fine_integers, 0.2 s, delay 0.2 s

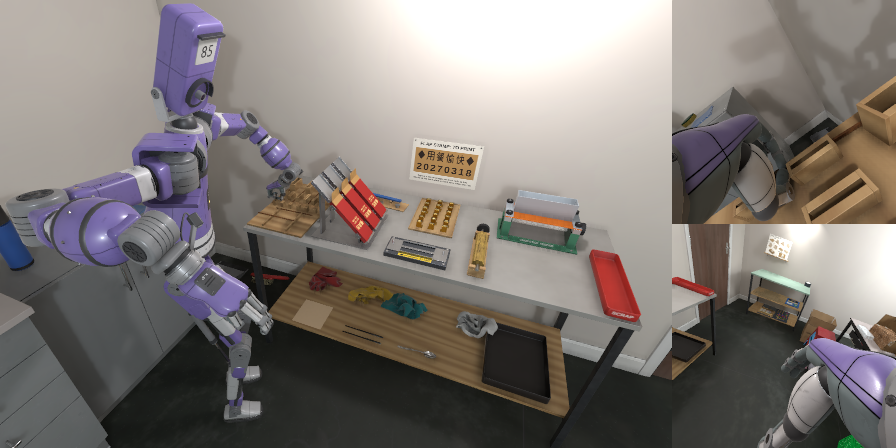R 175 -618 371, 17 19 -97, 76 -65 1, 88, tips 15 -5 124, 24 98 126, 6 98 125, -10 40 66. L 273 505 5, -5 4 -100, 79 -61 -7, 0, tips 18 -38 105, 20 -53 107, 6 -44 71, -10 -41 63. Base. Camera 254 -1124 881, 17 83 -54, 98 -20 -1
17536,-61781,37090,-27411,-12597,-3638,8792,1513,-468,12426,2377,9804,12564,624,9844,12531,-999,3988,6562,27325,50513,463,-27608,-13620,411,0,1769,-3766,10494,1979,-5310,10695,649,-4379,7116,-967,-4056,6295,0,0,0

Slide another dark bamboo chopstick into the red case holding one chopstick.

17550,-61747,37120,-27415,-12595,-3640,8800,1518,-491,12429,2371,9862,12561,620,9860,12531,-998,3998,6547,27320,50528,3716,-27622,-13611,433,0,1865,-4359,10343,2014,-4656,10464,654,-4385,6605,-966,-4061,5803,-6,10,-2
